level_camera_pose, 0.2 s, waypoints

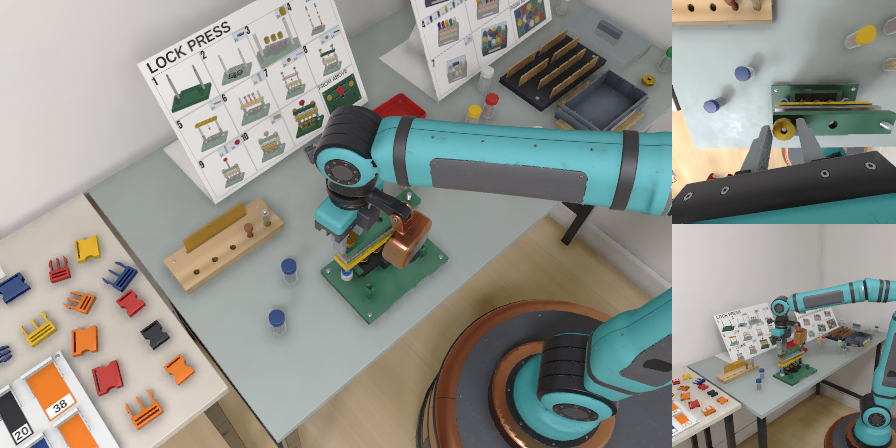R 20 797 481, -1 100 0, 61 1 79, 34. Camera 949, 0 84 54, 100 0 0
R505699370499600500561501579034

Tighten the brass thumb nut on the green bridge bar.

R505699370500600500549500587002
